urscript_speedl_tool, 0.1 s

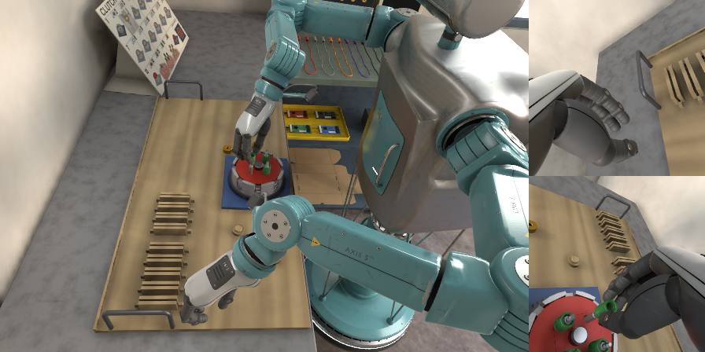R 16 571 621, 1 100 -3, -67 -1 -74, 10, tips 15 34 124, 24 61 126, 7 59 125. L -40 581 257, 0 100 0, 89 0 45, 21, tips 15 -29 125, 23 -64 126, 7 -65 126. Base. Camera 1552, 6 72 69, 100 -8 0

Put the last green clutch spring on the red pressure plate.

speedl(in_tool([-0.008, -0.001, 0.083, 0.00, 0.00, 0.00]), a=5) # right
rq_move(255) # right
set_thumb([0.000, 0.000, 0.000]) # right
set_index([0.000, 0.000, 0.000]) # right
set_middle([0.000, 0.000, 0.000]) # right
speedl(in_tool([0.000, 0.000, 0.000, 0.00, 0.00, 0.00]), a=5) # left
rq_move(199) # left
set_thumb([0.000, 0.000, 0.000]) # left
set_index([0.000, 0.000, 0.000]) # left
set_middle([0.000, 0.000, 0.000]) # left
set_base([0.000, 0.000, 0.00])
